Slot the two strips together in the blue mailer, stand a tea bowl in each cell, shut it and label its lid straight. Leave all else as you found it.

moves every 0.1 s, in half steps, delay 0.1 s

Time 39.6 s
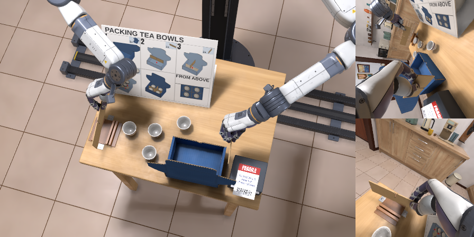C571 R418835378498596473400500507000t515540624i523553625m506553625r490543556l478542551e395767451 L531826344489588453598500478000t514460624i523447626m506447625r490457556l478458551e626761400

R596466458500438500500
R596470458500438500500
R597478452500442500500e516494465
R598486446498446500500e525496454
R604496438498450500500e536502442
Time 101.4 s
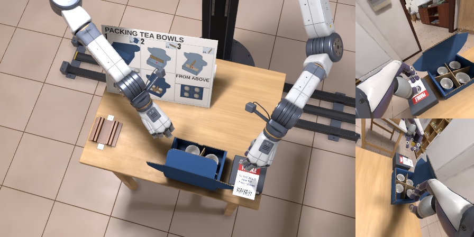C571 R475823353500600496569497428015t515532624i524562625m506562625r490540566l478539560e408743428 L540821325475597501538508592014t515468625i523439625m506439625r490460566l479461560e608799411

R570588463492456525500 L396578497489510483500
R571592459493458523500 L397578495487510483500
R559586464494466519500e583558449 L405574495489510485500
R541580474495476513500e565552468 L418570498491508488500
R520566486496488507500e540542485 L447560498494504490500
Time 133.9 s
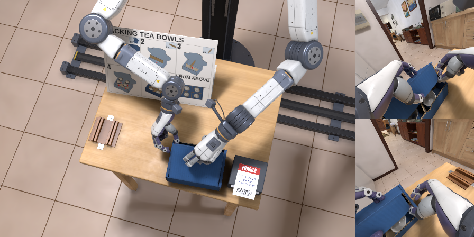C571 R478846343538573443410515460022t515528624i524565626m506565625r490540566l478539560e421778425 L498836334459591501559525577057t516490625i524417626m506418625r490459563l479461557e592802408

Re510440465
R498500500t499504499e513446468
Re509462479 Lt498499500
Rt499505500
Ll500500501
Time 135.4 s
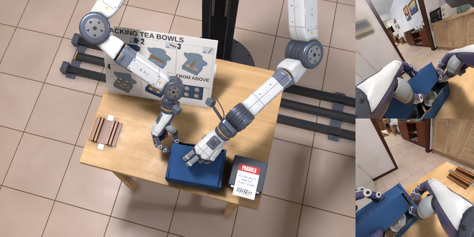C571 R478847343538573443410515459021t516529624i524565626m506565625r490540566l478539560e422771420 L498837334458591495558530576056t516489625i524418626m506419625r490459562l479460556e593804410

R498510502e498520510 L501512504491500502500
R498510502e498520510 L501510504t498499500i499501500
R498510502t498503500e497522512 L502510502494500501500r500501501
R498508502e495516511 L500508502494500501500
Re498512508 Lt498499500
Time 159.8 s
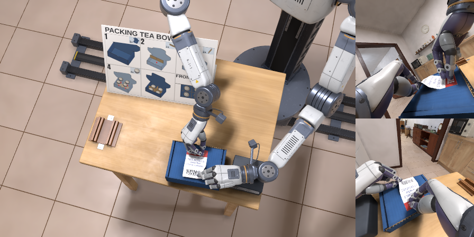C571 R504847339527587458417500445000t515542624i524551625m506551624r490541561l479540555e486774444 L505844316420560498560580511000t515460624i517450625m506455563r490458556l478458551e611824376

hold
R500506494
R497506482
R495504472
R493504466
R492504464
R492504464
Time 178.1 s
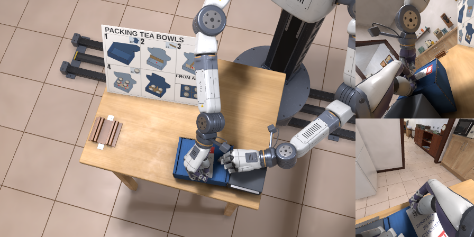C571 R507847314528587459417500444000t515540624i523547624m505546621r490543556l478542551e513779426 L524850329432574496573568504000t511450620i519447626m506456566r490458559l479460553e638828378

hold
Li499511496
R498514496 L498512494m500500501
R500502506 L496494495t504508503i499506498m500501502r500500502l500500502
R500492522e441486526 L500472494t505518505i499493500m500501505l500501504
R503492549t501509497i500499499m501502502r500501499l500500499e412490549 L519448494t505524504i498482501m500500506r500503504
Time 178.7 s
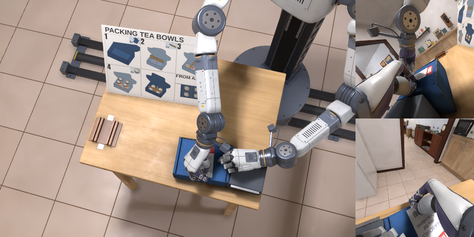C571 R507847315528587459417500444000t514541624i523547625m506549623r490543556l478542551e509777427 L524848329433574496574567505000t510456622i517447626m506457569r490458561l478460556e639827377

R505494571499500498500t501504499i501502500m500502502r500500501l501500500e404496561 L545432503t504520502i498483499m500500505r500502504l500500503
R508494589r500499502l501499502 L572422512t501511500i499489499l500500502
R511498591r500498503l501499503 L586420515r500500502
R511502586r500499503 L593420510
R509508576l500499502 L585428508r500499501l501500501
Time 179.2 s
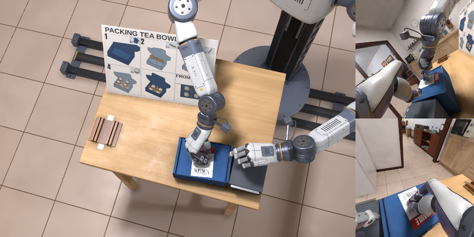C571 R508846332528586458417500444000t514541624i523548625m506550624r490542558l479541553e492776439 L537832331433574496574567504017t515476624i515430625m506457574r490460565l478461559e653822374

R504516552m501500500r500500502 L557450507
R502522525i501502500e489504515 L526476505
R500518506e501504502
Rt500504498
hold
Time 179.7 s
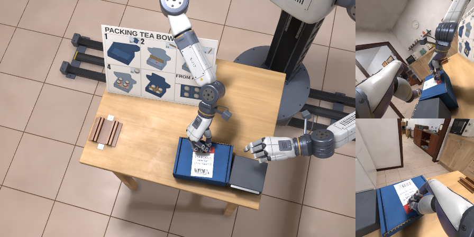C571 R509847341528586458417499444000t514541624i524548625m507550623r490542560l478540555e485777446 L547823332433574496574567504018t515476624i515430625m506457574r490460566l479461560e666816374

hold
R501514502t500504499
hold
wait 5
R500480500t500502499i501505501m500503501l501500501
R498460501t500494500i502511502m500510502r500500502l501500502
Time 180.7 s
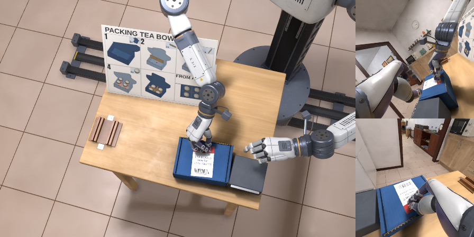C571 R509847341528586458417500444000t514540624i524548625m507550623r490542560l478540555e485777446 L547824332433574496574567504018t515476624i515430625m506457574r490460566l479461560e666816374

R481434497t500485501i502519502m501516502r500499505l500500503e481454508
R464428497t500483500i502521500m500517501l500500503e479450513
R440418496t500488500i500515499r500499503e475444519 L501500502
R425418496i499508499r500500502e474444526
R413418494r500500501l500499501e475444528
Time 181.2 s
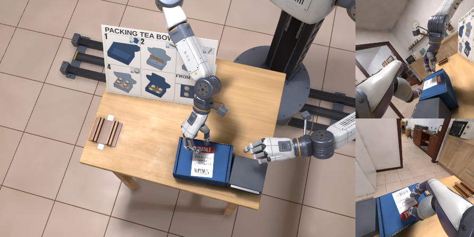C571 R502832340528587458417500444030t514524624i525569626m507569625r490540565l479540558e480765449 L547824332433574496574567504018t515476624i515430625m506457574r490460566l479461560e666816374

R418422495t501500500i499500499e479450524
R446446496
R476474499
R497496499
hold
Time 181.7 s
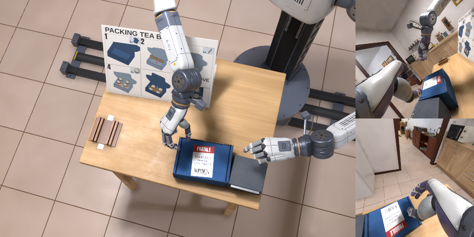C571 R489819339528586459417500444032t515524624i524570625m507570625r490540566l478539559e477758452 L547824332433574496574567504018t515476624i515430625m506457574r490460566l479461560e666816374

hold
hold
hold
R501502502
hold
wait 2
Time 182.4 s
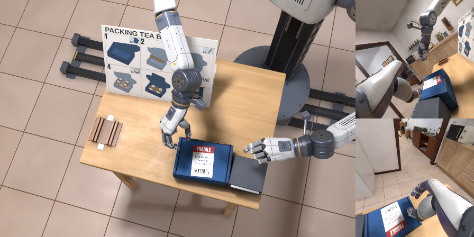C571 R489819339528587459417500444032t515524624i524570625m507570625r490540566l478539559e477759452 L547824332433574496574567504018t515476624i515430625m506457574r490460566l479461560e666816374

hold
hold
hold
hold
hold
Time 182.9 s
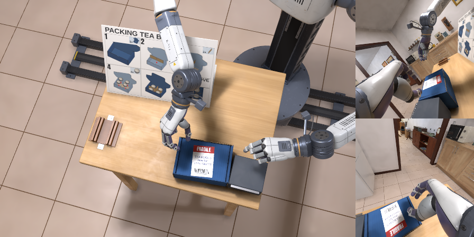C571 R489819339528587459417500444032t515524624i524570625m507570625r490540566l478539559e477759452 L547824332433574496574567504018t515476624i515430625m506457574r490460566l479461560e666816374

hold
hold
hold
hold
hold
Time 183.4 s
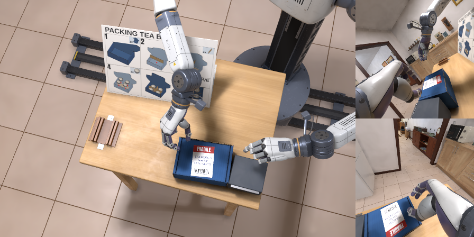C571 R489819339528587459417500444032t515524624i524570625m507570625r490540566l478539559e477759452 L547824332433574496574567504018t515476624i515430625m506457574r490460566l479461560e666816374

done
